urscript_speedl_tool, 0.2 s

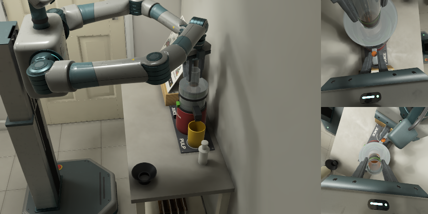R 162 922 1361, 0 100 0, 87 0 49, 51. L 148 1026 1455, 7 93 -35, -98 0 -19, 19. Base. Camera 1242, 0 63 78, 100 0 0

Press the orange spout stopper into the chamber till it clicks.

speedl(in_tool([0.002, -0.002, -0.001, 0.03, -0.01, 0.00]), a=5) # right
rq_move(111) # right
speedl(in_tool([-0.004, 0.000, 0.009, 0.01, -0.01, -0.01]), a=5) # left
rq_move(187) # left
set_base([0.000, 0.000, 0.00])
